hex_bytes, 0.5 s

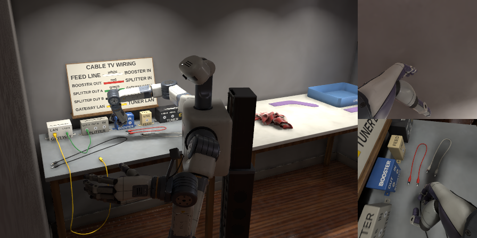R -385 757 1904, -54 78 32, 84 50 20, 11, tips 18 28 106, 17 66 108, 7 43 74, -10 40 66, -21 39 59. L -200 464 804, -77 -1 63, 63 9 77, 96, tips 15 12 123, 21 -106 124, 4 -106 125, -13 -107 122, -28 -104 102. Base. Camera 849, 0 36 93, 100 0 0

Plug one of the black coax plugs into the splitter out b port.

7A88A57F87A579B6C8F648018347F38057C77E58008007F28018047F2800800800800800800800800800000800800800800800800800800800800800800800800800800800800
